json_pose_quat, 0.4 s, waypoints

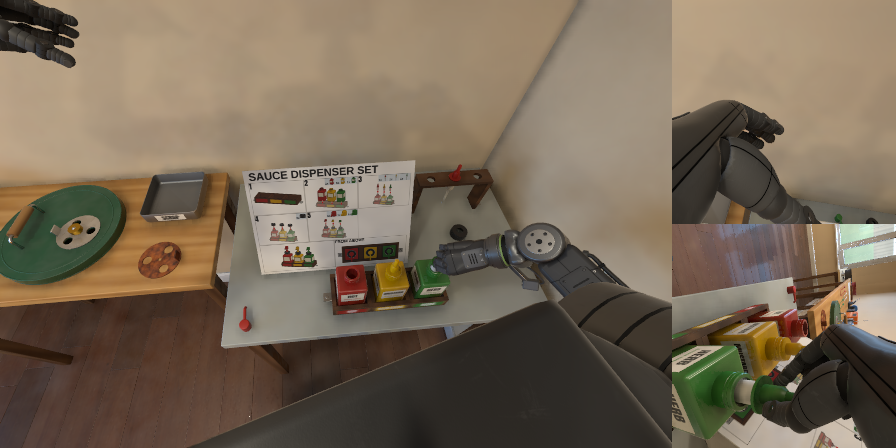R 315 -348 182, 55 -2 -83, -1 100 -3, 6, tips 12 26 105, 13 51 105, 5 38 53, -9 36 47, -18 36 43. L 561 143 611, 8 -81 -58, -99 -11 2, 81, tips 13 10 103, 18 -89 104, 3 -89 105, -11 -90 102, -24 -88 86. Base. Head -20 56. Camera 119 -25 767, 53 -19 -83, -34 -94 0
{"right": {"position": [0.315, -0.348, 0.182], "rotation": [0.288, -0.007, 0.957, -0.011], "gripper": 0.006, "thumb": [0.012, 0.026, 0.105], "index": [0.013, 0.051, 0.105], "middle": [0.005, 0.038, 0.053], "ring": [-0.009, 0.036, 0.047], "little": [-0.018, 0.036, 0.043]}, "left": {"position": [0.561, 0.143, 0.611], "rotation": [0.311, 0.666, -0.591, 0.333], "gripper": 0.081, "thumb": [0.013, 0.010, 0.103], "index": [0.018, -0.089, 0.104], "middle": [0.003, -0.089, 0.105], "ring": [-0.011, -0.090, 0.102], "little": [-0.024, -0.088, 0.086]}, "base": [0.000, 0.000, 0.000], "head": [-0.349, 0.976]}

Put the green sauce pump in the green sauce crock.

{"right": {"position": [0.315, -0.348, 0.161], "rotation": [0.288, -0.007, 0.957, -0.012], "gripper": 0.000, "thumb": [0.014, 0.037, 0.101], "index": [0.015, 0.040, 0.102], "middle": [0.005, 0.037, 0.054]}}
